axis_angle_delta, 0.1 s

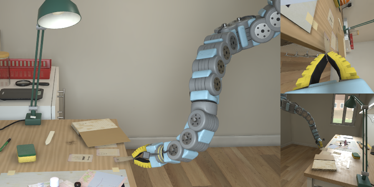R 657 65 19, 60 -68 -42, 28 -31 91, 0. Base. Camera 904 1542 741, -16 -94 -30, -99 15 5

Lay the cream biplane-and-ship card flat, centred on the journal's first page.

position: 0.6 0.0 2.3; rotation: -0.52 0.17 -0.84 0.1
base: 0.0 0.0 0.0
